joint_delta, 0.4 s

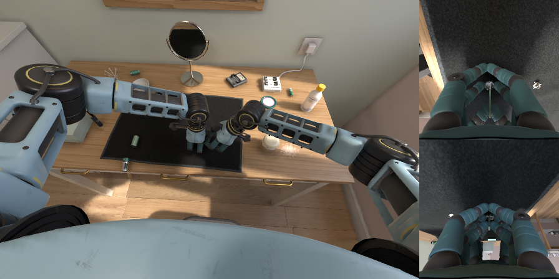R joints 56 29 -83 93 -106 55 60, 434 28 36, 0 50 -87, -100 0 0, 0, tips 19 -7 131, 19 6 130, -19 8 131, -19 -8 131. L joints 81 25 -112 95 -102 69 74, 432 91 19, 0 7 -100, 100 0 0, 0, tips 19 2 132, 19 -9 132, -19 -15 131, -19 17 131. Torso joints 685. Base. Head 6 60. Camera 120 7 618, 49 5 -87, 10 -100 0

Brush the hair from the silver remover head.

R500495500496499500501500t500502499i500497499m500495499r500505499 L500500500499500500500500t500494497i500511496m500508497r500492497 B500500500
